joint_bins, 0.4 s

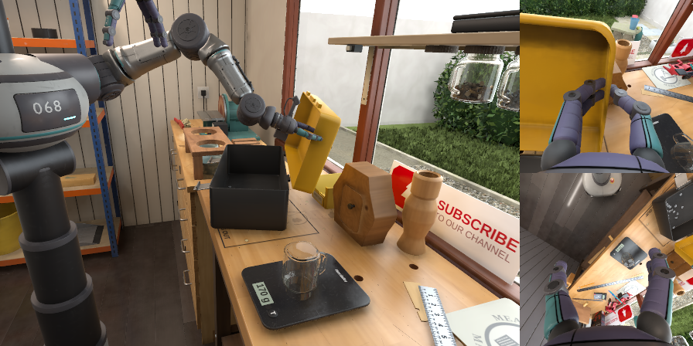R joints 143 -12 56 41 155 106 135, 325 23 467, 0 0 -100, 0 100 0, 83, tips 0 -50 96, 8 49 97, -8 49 97. L joints 125 32 6 87 17 39 56, 508 378 266, 84 42 -35, 45 -90 0, 1, tips 0 7 97, 8 -5 97, -8 -5 97. Torso joints 500. Camera 722 -346 462, -42 83 -37, 89 46 3

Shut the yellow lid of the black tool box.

129 129 128 130 128 127 129 255 128 128 128 128 128 128 128 128 128 134 129 126 138 127 133 128 0 128 121 123 128 133 125 128 134 125 128
